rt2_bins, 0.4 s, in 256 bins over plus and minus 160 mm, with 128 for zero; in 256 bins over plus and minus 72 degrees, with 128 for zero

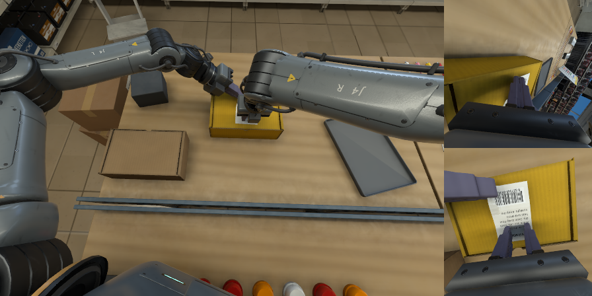R 540 40 953, 23 7 -97, 31 -95 0, 27. L 611 100 962, 23 -73 -65, 19 -62 76, 0. Base. Camera 213 19 1465, 34 12 -93, 34 -94 0

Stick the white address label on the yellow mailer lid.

0 128 128 126 128 128 128 180 128 128 128 128 128 128 212 128 128 128
